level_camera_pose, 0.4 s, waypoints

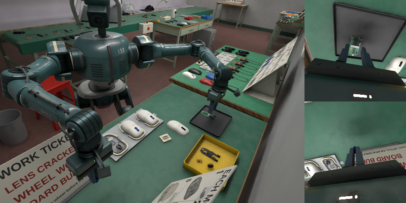R -137 496 303, -1 100 1, -62 0 -78, 6. L 356 552 747, 0 100 0, -67 0 -74, 36. Base. Camera 601, 4 57 82, 100 -7 0
R466624326499600501438500422006 L589638437500600500433500426036 B500500500

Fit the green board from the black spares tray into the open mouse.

L588645438500600500435500424036
